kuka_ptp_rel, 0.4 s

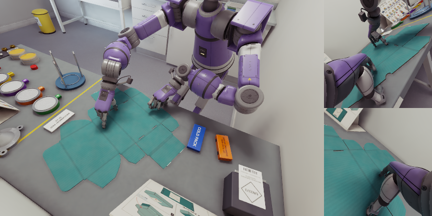R joints 93 25 -67 72 52 -55 20, 662 -66 814, 1 1 -100, 90 44 2, 68, tips 15 -12 122, 15 99 125, 6 44 74, -10 40 66. L joints 88 37 -92 129 8 -84 86, 450 34 805, 20 -3 -98, -97 15 -20, 31, tips 16 -15 108, 16 -79 109, 6 -43 74, -10 -40 66. Torso joints 377. Base. Camera 844 378 1378, -53 -42 -74, -68 73 8

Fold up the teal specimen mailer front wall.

R: PTP_REL {A1 0.03, A2 -0.16, A3 0.02, A4 -0.44, A5 0.18, A6 0.13, A7 -0.29}
R: GRIP(51.4)
R: SET_thumb({thumb_x 1.0, thumb_y 0.3, thumb_z 0.3})
L: PTP_REL {A1 0.61, A2 -0.33, A3 1.08, A4 -3.70, A5 1.54, A6 3.38, A7 -1.60}
L: GRIP(31.1)
